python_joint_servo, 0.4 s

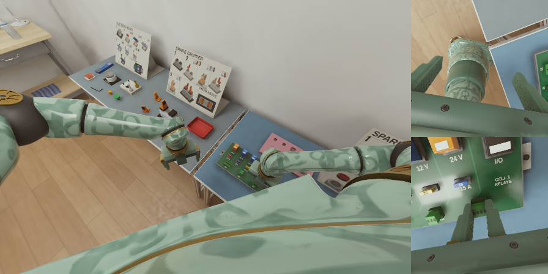R joints 16 64 -70 119 58 -76 139, 211 -298 49, 0 0 -100, -83 -56 0, 19. L joints 86 4 -121 95 -118 70 -105, 348 -8 157, 0 0 -100, 0 -100 0, 110. Torso joints 555. Base. Camera 85 -21 701, 54 -17 -83, -30 -96 0
right.servo_j([0.281, 1.116, -1.224, 2.075, 1.014, -1.326, 2.424])
right.gripper.move(0.019)
left.servo_j([1.500, 0.074, -2.107, 1.652, -2.055, 1.224, -1.837])
left.gripper.move(0.110)
torso.move(0.555)
base.move(0.000, 0.000, 0.000)

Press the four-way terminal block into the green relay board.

right.servo_j([0.272, 1.091, -1.227, 2.026, 0.996, -1.296, 2.397])
right.gripper.move(0.000)
left.servo_j([1.499, 0.071, -2.106, 1.644, -2.051, 1.225, -1.842])
